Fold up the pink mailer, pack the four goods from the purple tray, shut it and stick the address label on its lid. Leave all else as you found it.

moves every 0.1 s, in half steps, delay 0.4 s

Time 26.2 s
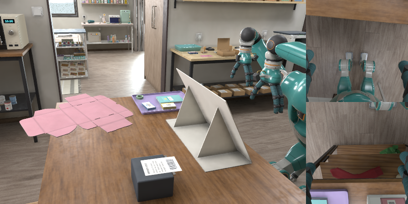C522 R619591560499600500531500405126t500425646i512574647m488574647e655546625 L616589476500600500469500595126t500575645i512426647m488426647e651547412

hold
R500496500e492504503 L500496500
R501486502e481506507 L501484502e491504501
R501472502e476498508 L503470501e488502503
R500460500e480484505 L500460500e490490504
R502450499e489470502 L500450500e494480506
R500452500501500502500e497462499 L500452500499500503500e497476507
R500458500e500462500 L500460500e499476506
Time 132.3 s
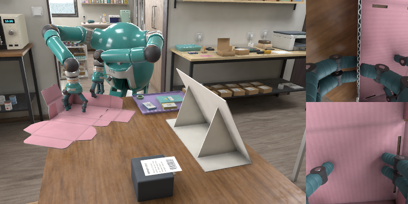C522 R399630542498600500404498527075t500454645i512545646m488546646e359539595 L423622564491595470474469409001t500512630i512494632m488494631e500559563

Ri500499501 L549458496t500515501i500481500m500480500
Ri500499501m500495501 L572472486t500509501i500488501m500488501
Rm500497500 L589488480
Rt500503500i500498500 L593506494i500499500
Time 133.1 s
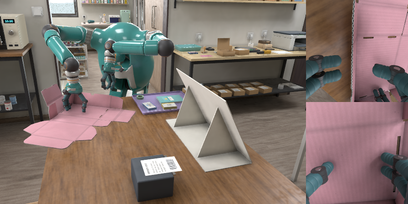C522 R399629542498600500404498527074t500454646i512545647m488546647e360539595 L439609563492595469476468408042t500530630i512471631m488471631e517551564

Rt500502500i500496500 L524574504
Rt500501500i500497500m500496500 L503548467
Rt500499500i500498501m500497501 L489506436
L480482423e495476496
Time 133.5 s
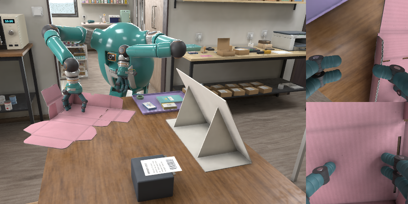C522 R399630541498600500404498527070t500458645i512545646m488545646e359539595 L458618571492595469476468408042t500530629i512471631m488471631e534553568

Rt500499500i500499501m500498501 L478478422
Rt500498501 L470480432
L458484448
L445488468
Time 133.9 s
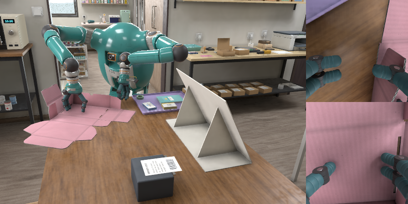C522 R399630541498600500404499527070t500458645i512544646m488545646e359539595 L459625562492595469476468408042t500530629i512471631m488471631e537559569

L438496491
Rt500497500m500499500 L439502512
L446508524t500501501e446506489
L465508519
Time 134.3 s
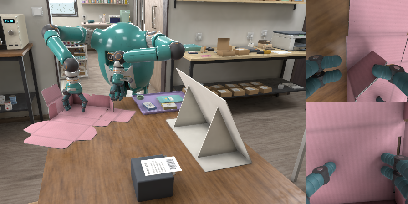C522 R399630541498600500404498527070t500458645i512545646m488545646e359539595 L453621550492595469476468408042t500530629i512471631m488471631e532556567

L486504508
Ri500500501m500499501
hold
hold
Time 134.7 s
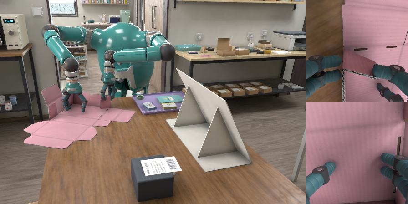C522 R399630541498600500404499527070t500458645i512544646m488545646e359539595 L440621552492595469476468408042t500530629i512471631m488471631e519557564

hold
L500504496
hold
L500504496t500499499
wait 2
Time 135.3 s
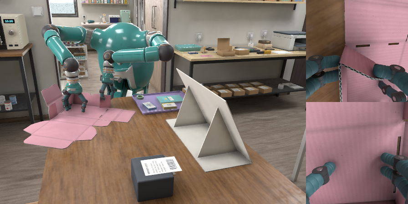C522 R399630541498600500404498527070t500457645i512544646m488545646e359539595 L439621553492595469476468408043t500531630i512471631m488471631e517558564

L490502504t500497500m500503500
L480504510t500495500m500505500
L478504514t500499500m500505500
L480504513t500501500m500505500
L484504512m500505500
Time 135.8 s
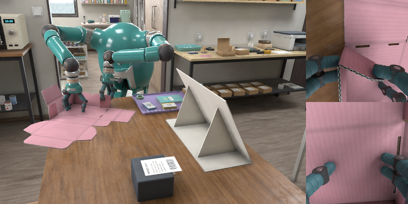C522 R399630541498600500404498527070t500457645i512544646m488545646e359539595 L439621553492595469476468408043t500530629i512470631m488471631e517558564

L488506512m500505500
L495506510m500505500
L496506509m500505500
Lm500505500
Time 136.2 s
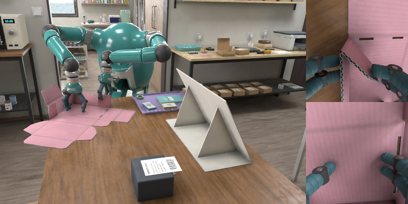C522 R399630541498600500404498527070t500457645i512544646m488545646e359539595 L435622555492595469476468408038t500528629i512471631m488474631e513559563

L498502501m500506500
Lt500498500m500501499
Lt500492497i500505498m500504497
Lt500488496i500509497m500507496
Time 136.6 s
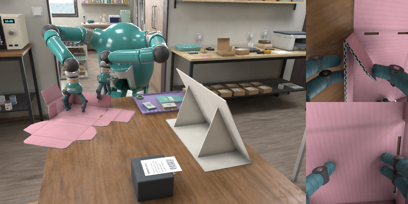C522 R399630541498600500404498527070t500458645i512544646m488545646e359539595 L433623558492595469476468408037t500529629i512471631m488480631e511560563

Lm500507496
Lt500493498i500507498m500509496
Lt500495499i500505499m500508497
Lt500496500i500505500m500508498
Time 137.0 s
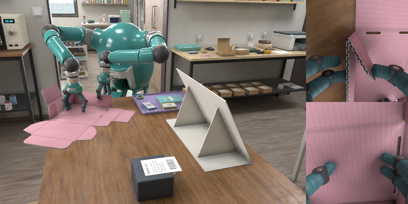C522 R399630541498600500404498527070t500458645i512544646m488545646e359539595 L433623559492595469476468408033t500528629i512471630m488483631e511560563

Lt500495500i500505500m500507498
Lt500495499i500505500m500507498
Lt500495499i500504500m500507498
Lt500495499i500504500m500508498
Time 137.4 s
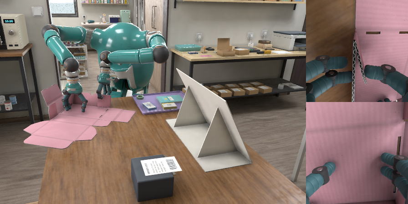C522 R399630541498600500404498527070t500457645i512544646m488545646e359539595 L433623559492595469476468408016t500518626i512480627m488489628e511560563

Lt500494498i500504500m500510497
Lt500492496i500504499m500511495
Lt500490495i500505498m500513493
Lt500488493i500505497m500515491
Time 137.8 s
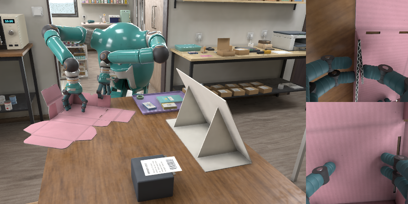C522 R399630541498600500404498527070t500457645i512544646m488545646e359539595 L433623559492595469476468408009t500515627i512486627m488492629e511560563

Lt500487492i500506497m500517490
Lt500485490i500506496m500518488
hold
Lt500482489i500509495m500521487
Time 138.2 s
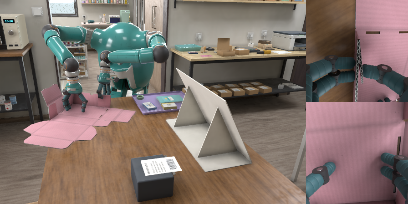C522 R399630541498600500404498527070t500457645i512544646m488545646e359539595 L433622559492595469476468408005t500514628i512491627m488492630e511560563

Lt500486492i500507496m500517491
L500502493t500495498i500503499m500506498
L503498489t500501500i500499500m500500499
L504496488t500503500i500498500m500498500
L504492488t500504499i500497499m500497499
L510478489t500505500i500496500m500496500
L514462489t500512501i500485502m500484499
L519452486502508499500t500518501i500479502m500480498
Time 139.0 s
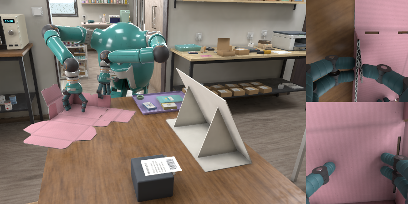C522 R399630541498600500404498527071t500457645i512544646m488545646e359539595 L433622559492595469476468408006t500513629i512490627m488491631e511559563

L522450479503518498500t500515501i500480502m500480498
L526464465506532494500t500505500i500492501m500492499
L524478452509546492500t500499500i500500501m500500501
L524488448509554492500t500497500i500504501e536482508
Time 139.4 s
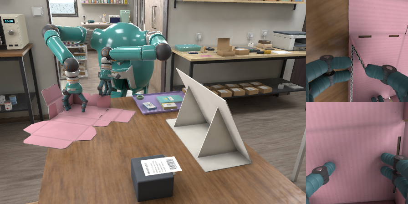C522 R399630541498600500404498527071t500457645i512544646m488545646e359539595 L435617557492595469476468408019t500520629i512484628m488484631e514556563

L524492448509556492500
L521494447507554493500
L517500445509554495500m500501500
L514504439505556497500
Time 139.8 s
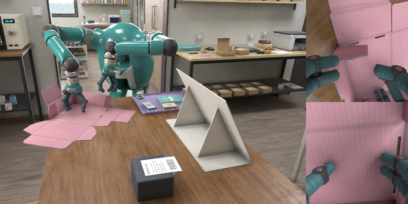C522 R399630541498600500404498527071t500457645i512544646m488545646e359539595 L441608549488597477450474417046t500532629i512469630m488469630e522551565

L510510437503556498500
L506518437501556502500
L499524434499558503500
L496528432498556504500
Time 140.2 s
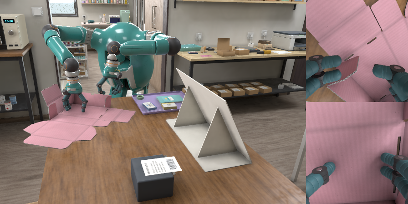C522 R399630541498600500404498527071t500457645i512544646m488545646e359539595 L445607539486598488423481439043t500530630i512471631m488470631e526550566

L495530430499554506500
L496536429497556507500
L494544433497554507500
L494560452498536504500
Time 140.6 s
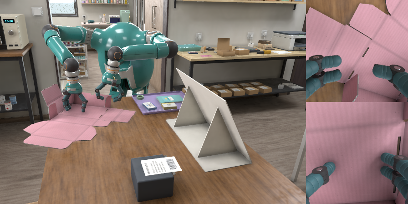C522 R399630541498600500404498527071t500457645i512544646m488545646e359539595 L447611524481598497404481481042t500530630i512471631m488471631e523553565

L496572474498518501500
L498564489
L498546497
L496524498498500501500
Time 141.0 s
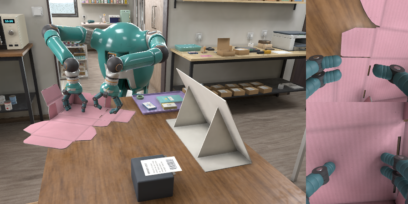C522 R399630541498600500404498527071t500457645i512544646m488545646e359539595 L445619510476597505405476519042t500530630i512471631m488471631e510559563

hold
L499502498
hold
hold
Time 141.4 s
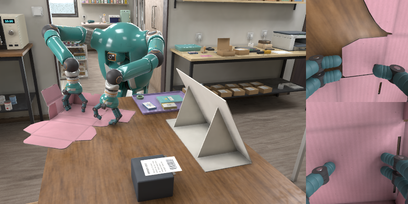C522 R399630541498600500404498527071t500457645i512544646m488545646e359539595 L445630508476597506406476524042t500530630i512471631m488471631e504566564

L499506498
L499508498
L499508498
hold
Li500499500
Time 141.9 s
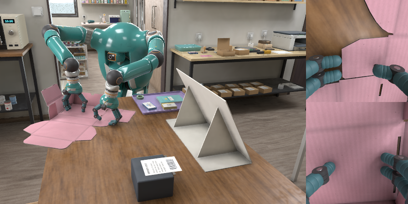C522 R399630541498600500404498527071t500457645i512544646m488545646e359539595 L445631508476597505406475524042t500530630i512471631m488471631e504566564

L499506498
Lm500499501
hold
L497506499
R499528503 L493504500i500498501
R499534503 L484504501
L479502501500502500500m500499501
L479502501
L483504499i500502500
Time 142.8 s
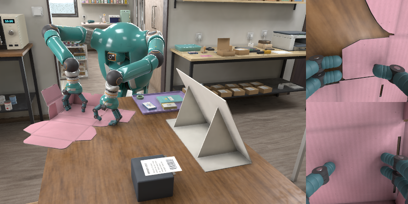C522 R399630541498600500404498527071t500457645i512544646m488545646e359539595 L445632508476597505406476524042t500530630i512471630m488471630e504567564

Li500504500m500504500
Li500505500m500505500
Li500506499m500506500
L487500498i500507499m500507500
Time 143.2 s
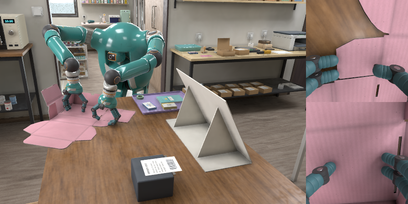C522 R399630541498600500404498527071t500458645i512545646m488546646e360539595 L443631509477597505406477525047t500530630i512466631m488467631e502566564

L482480502i500508499m500508499
L476456503i500509499
L464444506i500510498m500510498
L454450510i500511497m500511497
R498534504 L461472510i500511497m500511497
L477494505502502503500i500510498m500510498
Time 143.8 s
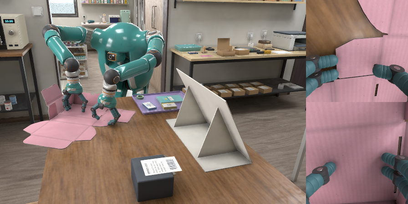C522 R399630541498600500404498528071t500458645i512546646m488546646e359539595 L443629509477597505406477524047t500530630i512466632m488466632e502565564

L505496497504502507500
L530492491505502511500m500503501
L547514485505500511500i500499501m500498501
L544546484505500511500i500494502m500495502
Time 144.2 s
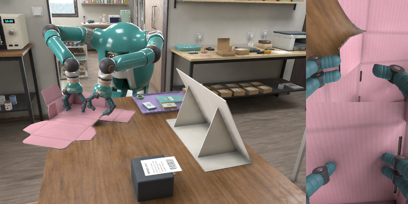C522 R399630541498600499404498528071t500458645i512546646m488546646e360539595 L438619510477597504406477525043t500530630i512470630m488470630e500560563

L528566488m500494502
L507564493499500498500i500495501
L488544500499500494500m500497500
L478518502499500494500
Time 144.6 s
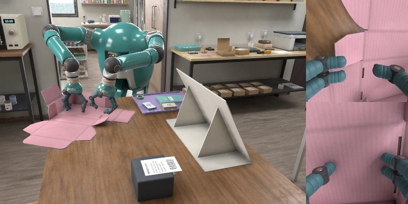C522 R399630541498600500404498528071t500458645i512545646m488546646e359539595 L443618509471596507408470525036t500530630i512478629m488477629e506561563

L473506505497500492500
L474504504497500492500
L482504502
hold
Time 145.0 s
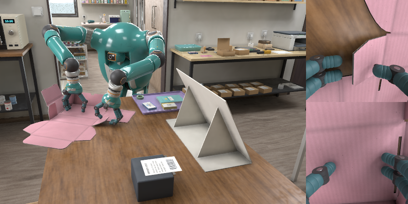C522 R399630541498600500404498528071t500458645i512545646m488546646e359539595 L445630508470595507408470525042t500530630i512472631m488472631e506567564

hold
hold
hold
L500506496
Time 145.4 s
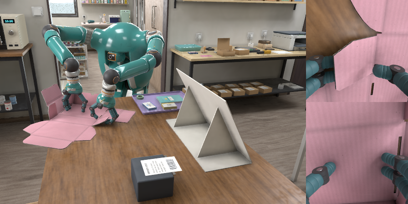C522 R399630541498600500404498528071t500458645i512545646m488546646e360539595 L441630509475597506407474526042t500530630i512471631m488471631e501566564

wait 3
L479478504502500503500
L459456509503500508500
L445450510
L442460512
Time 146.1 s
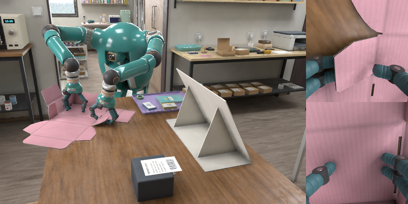C522 R399630541498600500404498528071t500458645i512545646m488546646e359539595 L441631509475597506407474525042t500530630i512471631m488471631e501567564

L434478515
L431498514
L434520515m500501500
L442536512
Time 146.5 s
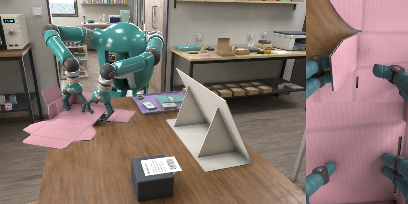C522 R399630541498600500404498528071t500458645i512545646m488546646e360539595 L434623511471596507408471525043t500530630i512471631m488470631e499563564

L459542506
L473540502
L488526500
L496512498
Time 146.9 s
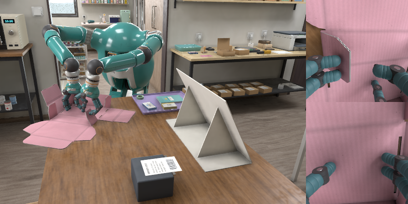C522 R399630541498600500404498528071t500458645i512545646m488546646e360539595 L421620515471596507408470525043t500530630i512470631m488470631e487562565

hold
hold
L523474491m500499500
L549444484
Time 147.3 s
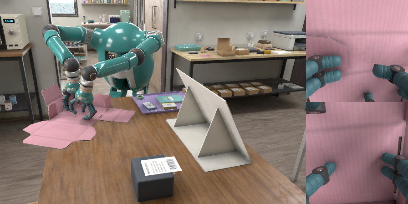C522 R399630541498600500404498528071t500458645i512545646m488546646e360539595 L413628517471596507408471525042t500530630i512471631m488471631e479565568

L570440485
L580454493502500499500
L585466508500500496500
L587476524501500494500
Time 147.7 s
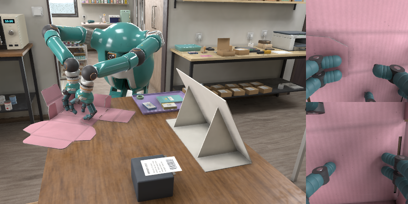C522 R399630541498600500404498528071t500458645i512545646m488546646e360539595 L415626516472596507408471525042t500530630i512471631m488471631e482564567

L591494529501500494500
L593508525
L594518522501500497500
L593522520
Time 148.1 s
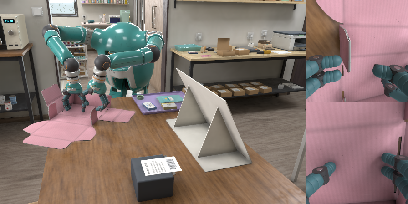C522 R399630541498600500404498528071t500458645i512545646m488546646e359539595 L432614516473596506407472525043t500530630i512471631m488470631e502559563

L583534517
L575546515
L558558511e549510522
L542560507
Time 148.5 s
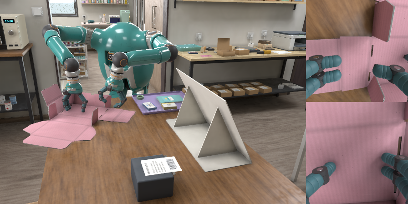C522 R399630541498600500404498528071t500458645i512545646m488546646e360539595 L452615522475597505406475525043t500530630i512471631m488470631e525558566

L520552502
L504540500
L496524498
hold
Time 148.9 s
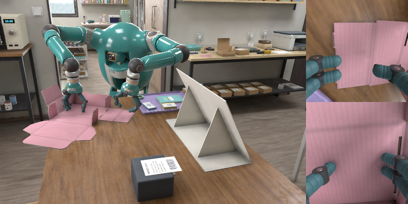C522 R399630541498600500404498528071t500458645i512545646m488546646e359539595 L469624526476597505406475525043t500530630i512471631m488470631e540560571

hold
R498536504 L489504502m500500501
L480504505
R498538504 L474504507i500499500
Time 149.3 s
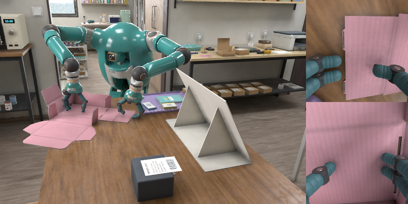C522 R399630541498600500404498528071t500458645i512545646m488546646e360539595 L471632527476597505406475525042t500530630i512471630m488471630e541563572

L475504506
L478506506i500502500
Lm500505500
Li500506500m500507500
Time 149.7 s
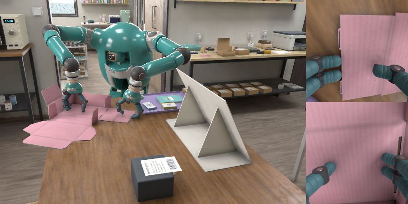C522 R399630541498600499404498528071t500458645i512545646m488546646e360539595 L469632528476597505406475525042t500530630i512471630m488471630e540564572

Li500508500m500508500
L484506505i500509499m500509499
L482488504i500510499m500510499
L478468506m500511499
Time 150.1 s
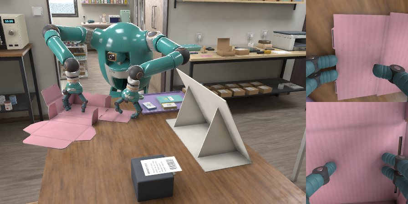C522 R399630541498600499404498528071t500459645i512546646m488547646e360539595 L468631528477597505406477525048t500530630i512466631m488466631e539563571

L469454507501500502500i500512498m500512498
L459456509i500513497m500513497
L449464513i500514496m500515497
L445472513i500515496m500516496
L454490512i500515496
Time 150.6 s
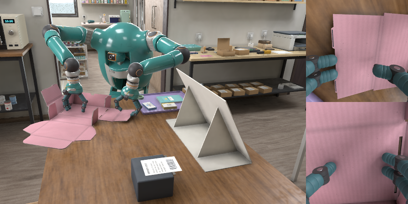C522 R399630541498600500404498528071t500459645i512546646m488547646e359539595 L468628529477597505406477525048t500530630i512465632m488465632e539562571

L475506506503502505500i500511498m500511499
L510498496504500507500i500504501m500504502
L536488490505500511500i500499503m500499504
L553512484503500512500i500494503m500495503
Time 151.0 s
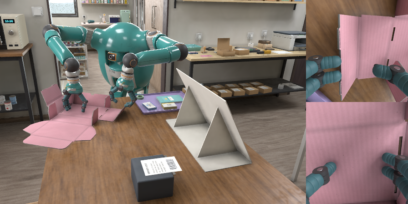C522 R399630541498600499404498528071t500459645i512546646m488547646e359540595 L462617530478597504406477524042t500530630i512471629m488471629e536558569

L558552480504500510500i500491503m500491502
L543578483i500492502m500491501
L521578489500500500500i500494501
L496552498500500496500
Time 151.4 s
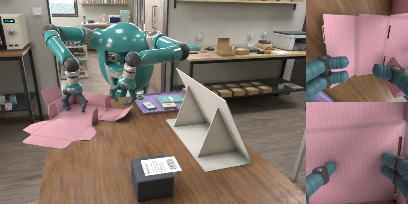C522 R399630541498600499404498528071t500458645i512545646m488546646e359540595 L464615530472596506408471525033t500530630i512480628m488481629e539557570

L479520501499500494500
L472506503497500492500
L474506504497500492500
L484504501
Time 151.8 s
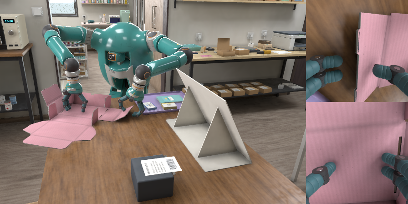C522 R399630541498600500404498528071t500458645i512546646m488546646e359539595 L472628528469595507408468524041t500530630i512472631m488472630e544564574

hold
hold
L482482502502500503500
L464460506503500508500e491480494
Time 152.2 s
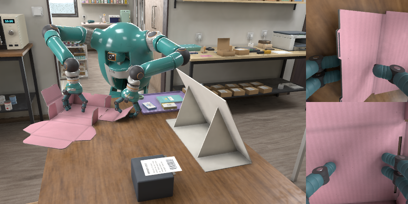C522 R399630541498600499404498528071t500458645i512546646m488546646e360539595 L467631529474596506407474525042t500530630i512471631m488471630e540565572

L459442506502500503500
L465436505501500497500
L459436506
L453440508
